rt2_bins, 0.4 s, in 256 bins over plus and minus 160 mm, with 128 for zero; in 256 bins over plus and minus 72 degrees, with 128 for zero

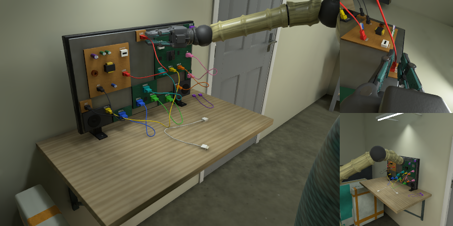R 911 -1 385, 32 95 0, 0 0 100, 20. Camera 14 575 589, 71 -54 -45, -60 -80 1

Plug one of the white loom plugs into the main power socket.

0 124 124 128 128 128 128 210
